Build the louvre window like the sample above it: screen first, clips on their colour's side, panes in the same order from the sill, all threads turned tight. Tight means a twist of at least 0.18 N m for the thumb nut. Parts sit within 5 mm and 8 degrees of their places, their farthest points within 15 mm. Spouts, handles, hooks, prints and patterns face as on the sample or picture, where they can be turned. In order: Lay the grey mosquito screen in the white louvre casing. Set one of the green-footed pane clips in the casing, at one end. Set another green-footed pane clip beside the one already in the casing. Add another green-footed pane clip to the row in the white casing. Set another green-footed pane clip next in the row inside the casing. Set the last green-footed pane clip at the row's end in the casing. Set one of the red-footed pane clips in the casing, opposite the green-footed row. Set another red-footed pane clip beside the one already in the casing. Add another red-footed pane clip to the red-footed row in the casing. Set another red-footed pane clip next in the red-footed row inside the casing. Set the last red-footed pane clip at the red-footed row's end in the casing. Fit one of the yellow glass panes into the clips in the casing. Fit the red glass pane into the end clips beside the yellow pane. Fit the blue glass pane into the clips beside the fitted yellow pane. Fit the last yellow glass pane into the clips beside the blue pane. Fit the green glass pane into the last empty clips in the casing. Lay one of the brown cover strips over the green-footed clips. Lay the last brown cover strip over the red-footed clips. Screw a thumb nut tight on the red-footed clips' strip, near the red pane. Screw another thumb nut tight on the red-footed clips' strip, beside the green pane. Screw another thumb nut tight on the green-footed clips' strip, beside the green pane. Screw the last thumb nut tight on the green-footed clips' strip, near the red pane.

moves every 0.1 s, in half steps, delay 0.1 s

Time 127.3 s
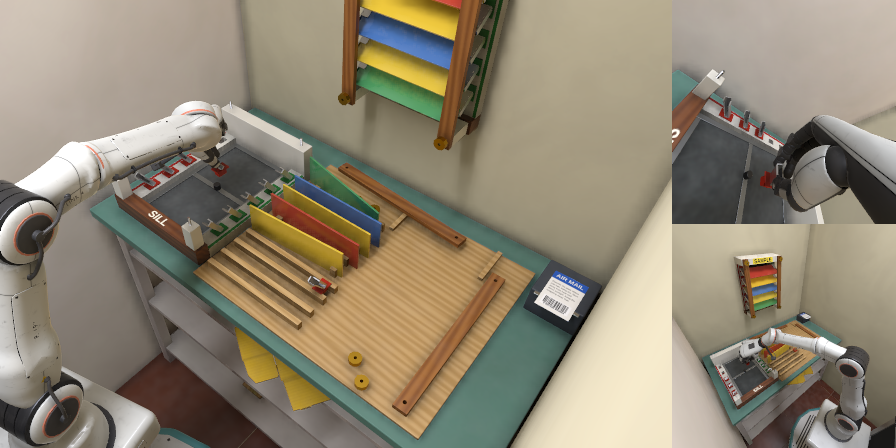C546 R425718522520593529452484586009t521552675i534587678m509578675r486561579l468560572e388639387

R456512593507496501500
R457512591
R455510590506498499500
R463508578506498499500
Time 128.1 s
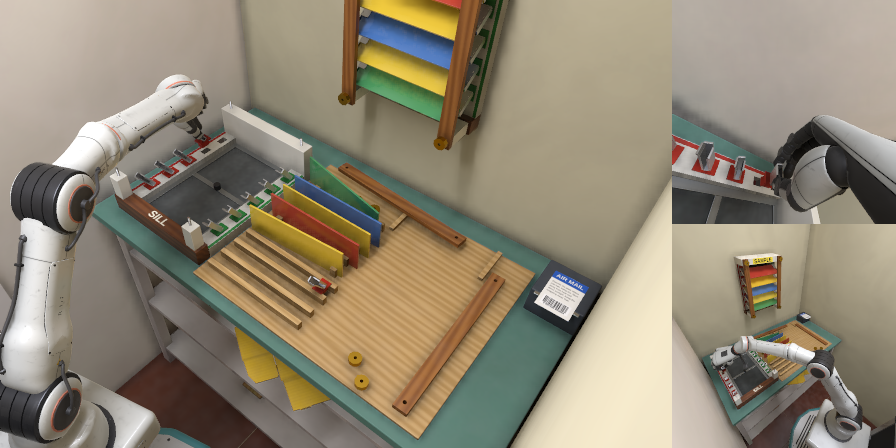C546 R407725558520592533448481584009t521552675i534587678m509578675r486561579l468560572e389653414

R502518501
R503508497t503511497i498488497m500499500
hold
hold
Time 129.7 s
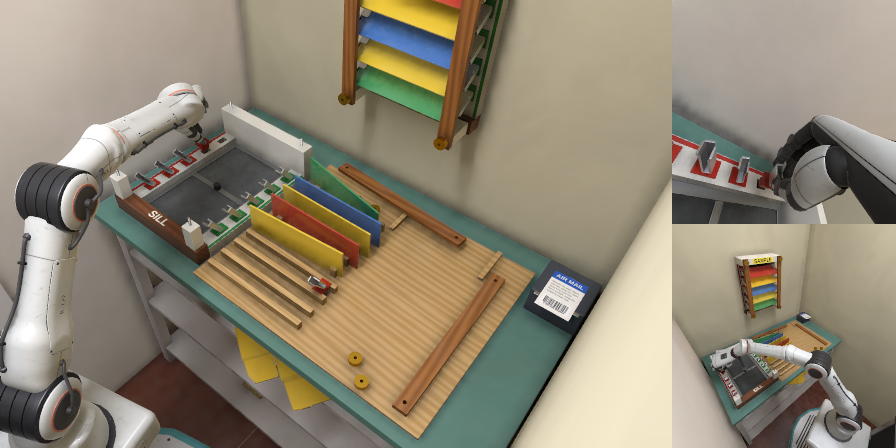C546 R407728559519592534448480583009t522551676i534586679m509577675r486561579l468560572e390653414

R503510505
R502506504
R502502504
R502502504
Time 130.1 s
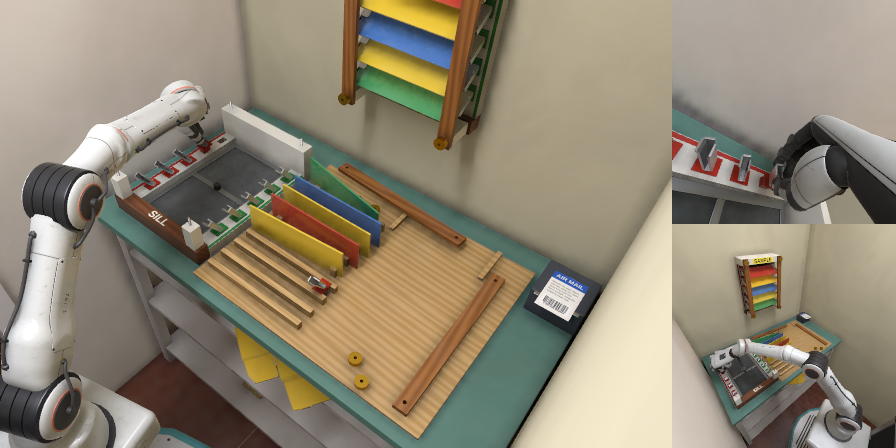C546 R407731561519593531447483583009t522551676i534586679m509577675r486561579l468560572e390656417

R501506498
R501512493
R499518494
R500520497
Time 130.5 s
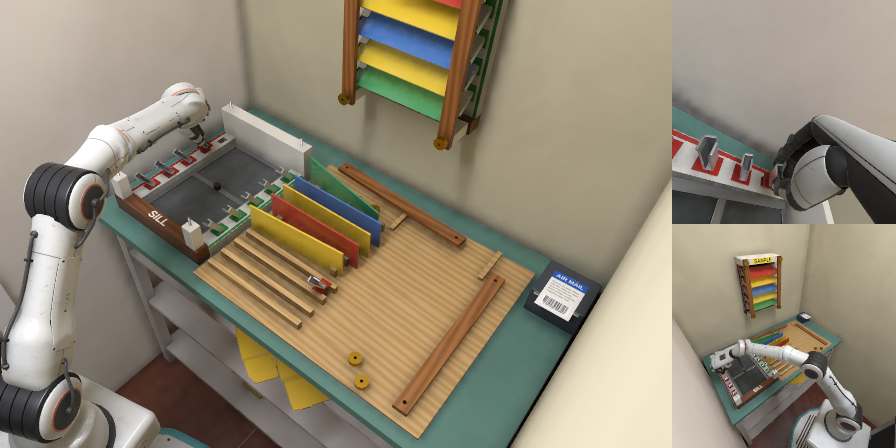C546 R407733561519593532448483583009t522551676i534586679m509577675r486561579l468560572e391656418

R500512497
hold
hold
hold
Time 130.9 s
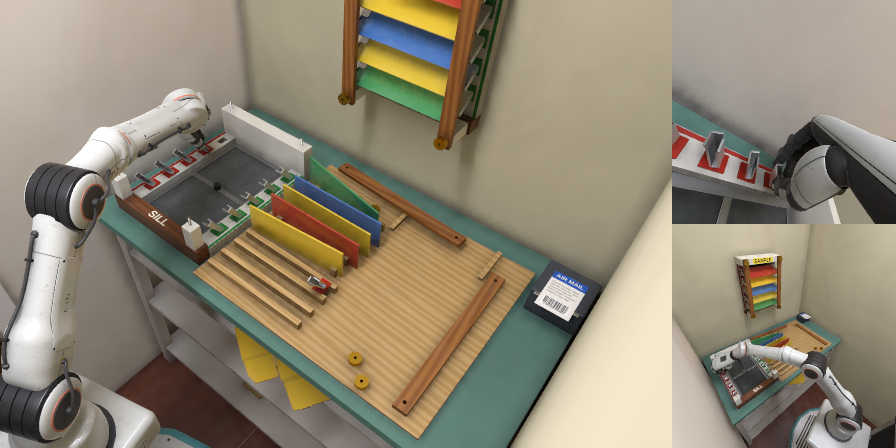C546 R407736561519593532448482583009t521551676i534586679m509577675r486561579l468560572e391657418

R501498498t502506499i499494498
Rt499500500i500499500
Rt500499500i500501500m500501500
Rt500499500i500502500m500502500
Rt501498500i500502500m500503500
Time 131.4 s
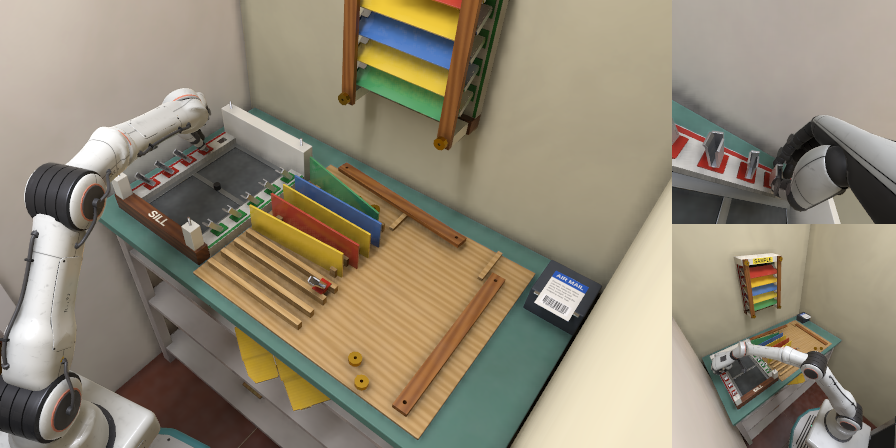C546 R407736561519593532448482583012t521549676i534587679m509577675r486561579l468560572e391657418

Rt501497500i500503500m500504500
Rt500494500i500504500m500508502r500498505l501498504
Ri500502499m500508502
Rt500497500m500507502r500498510l501497508
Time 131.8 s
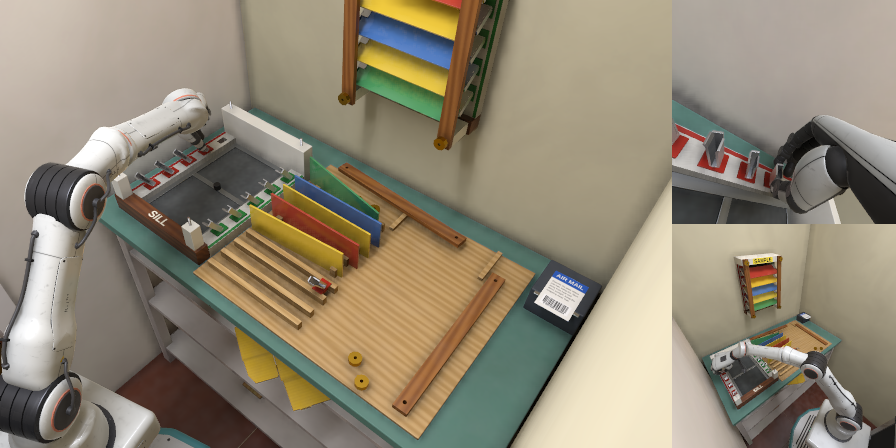C546 R407736561519593532448482583022t521545676i534591679m509584676r486559582l469558574e391657418

Rr500498507l500499505
Ri500499500m500502501r500500505l500500505
Rr500500503l501500502
Rr500500503l501500502
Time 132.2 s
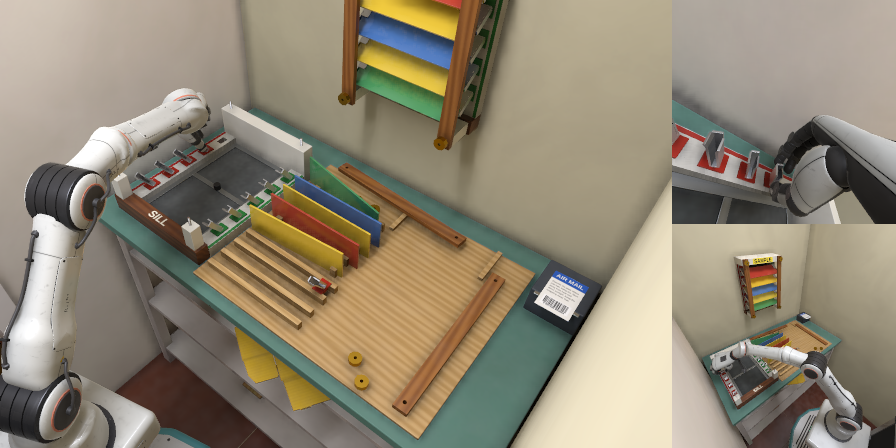C546 R407736561519593532448482583026t521543676i534590678m509589678r486558590l469557581e391657418

Rl501500502
Rr500499502l500500502
R500486497
R500466497l501499501
R503452487l501499501
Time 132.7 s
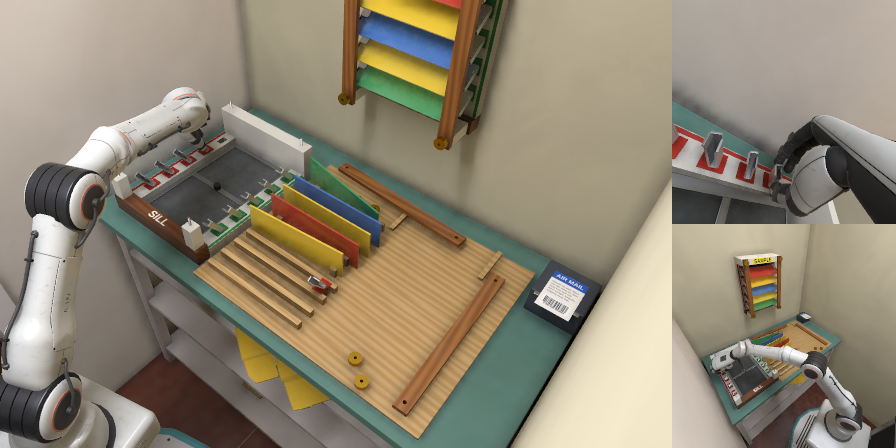C546 R407734561519593532447482583026t521543676i534590678m509590678r486557593l469556584e391657418

R510454469
R521464445t500499500i500501500m500501500
R536474424
R548482413497502500500
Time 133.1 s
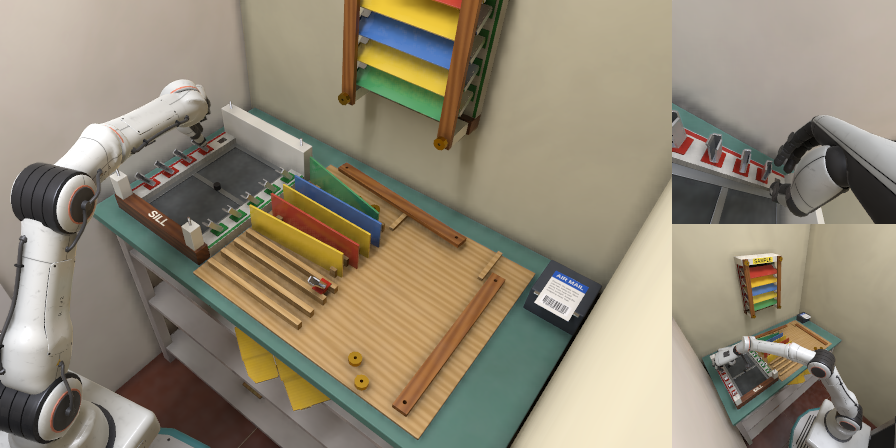C546 R410725552519593532448482583026t521543676i534590678m509590678r486557594l470555585e390651411

R556486406
R557490407
R560492407497502500500
R563494407
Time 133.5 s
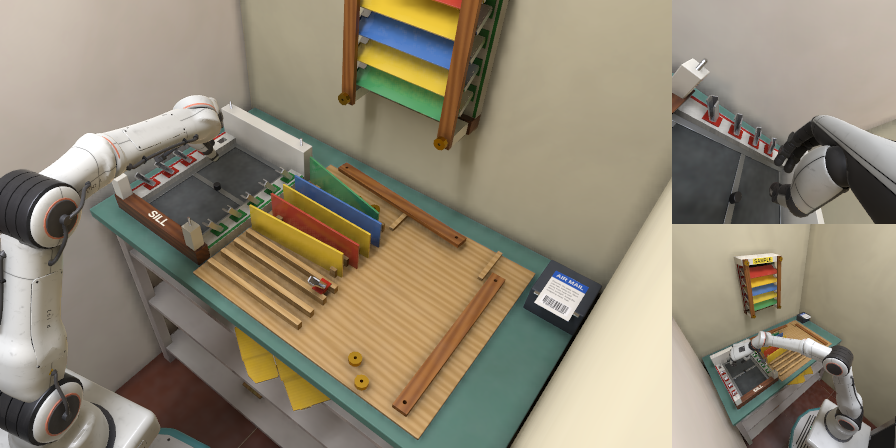C546 R423723533520593532448482584027t521542676i534591678m509591678r486557594l470555585e391643397

R561494408496502499500
R562494411
R563496409494502501500
R564496408
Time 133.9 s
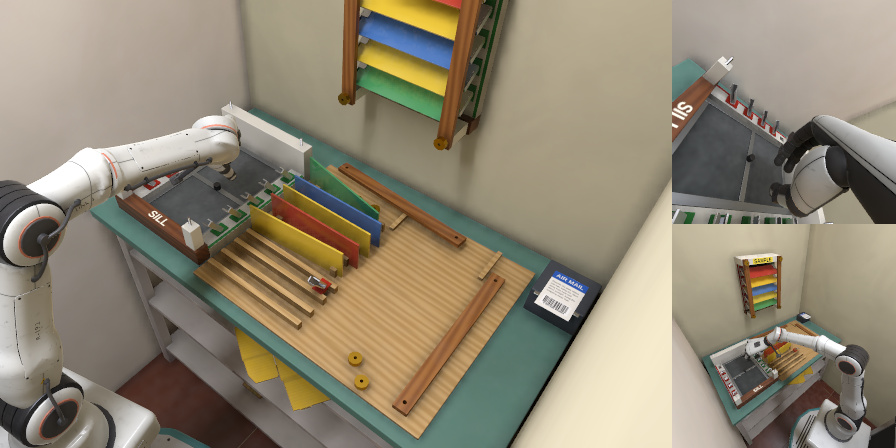C546 R437721513521593531449483585027t521542676i534591678m509591678r486557594l470555585e390639385

R563496409
R564496408496502499500
R565498411
R565498411494504501500
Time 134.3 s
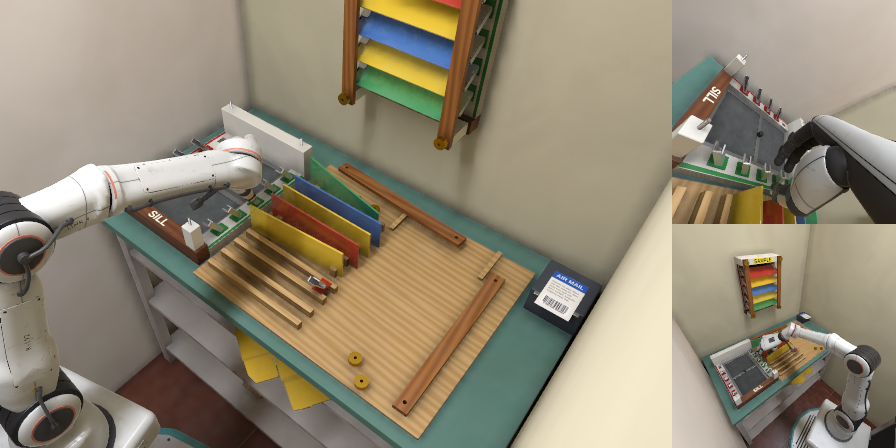C546 R452720491521593530450484585027t521542676i534591678m509591678r486557594l470555585e390637376

R566498412
R565498414
R566498412
R567498410497502500500
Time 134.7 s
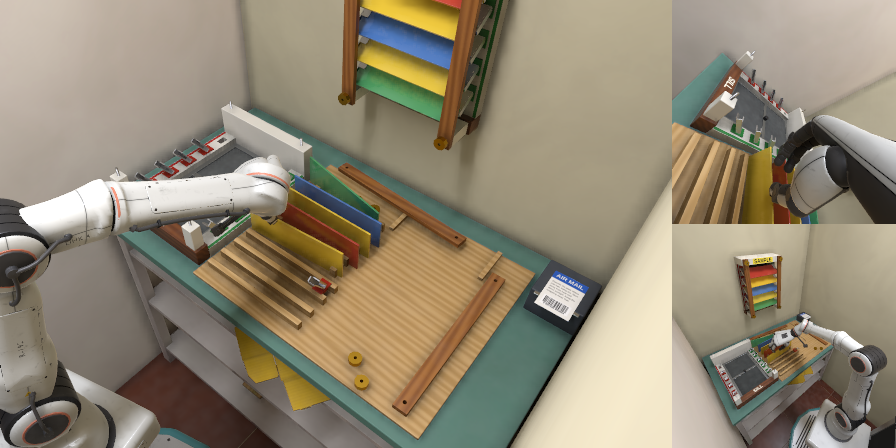C546 R465720474521593529452485586028t521542676i534591678m509591678r486557594l470555585e391636373

R566500412
R566500412496502499500
R566500415496502499500
R564502418
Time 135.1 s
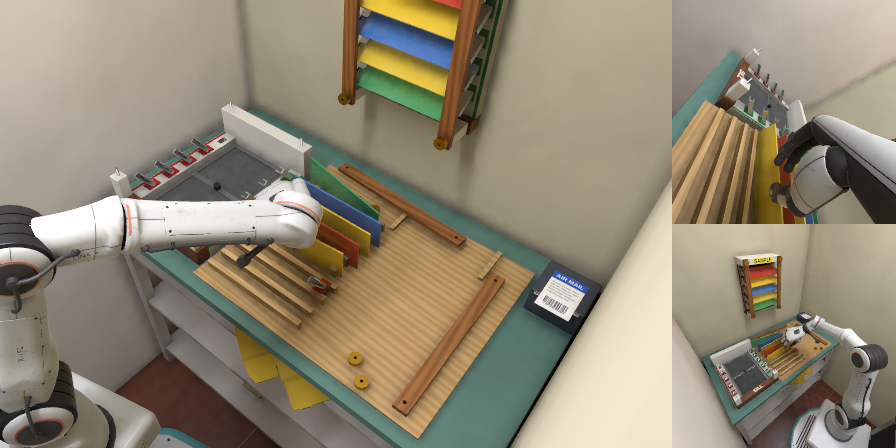C546 R480720456522593528452485587028t521542676i534591678m509591678r486557594l470555585e395637370

R558504429497502500500
R544512446
R529524464496502499500
R516528480
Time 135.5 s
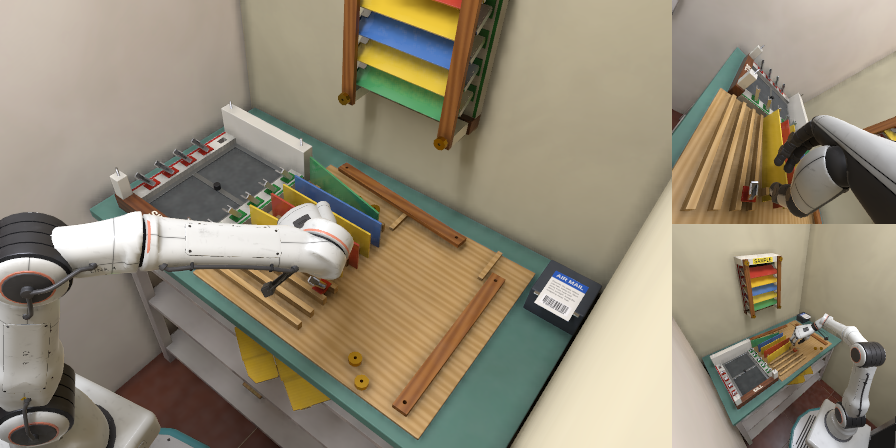C546 R492723441522594527454486587028t521542676i534591678m509591678r486557594l470555585e402639369

R506524492
R498514499
R497506500
hold
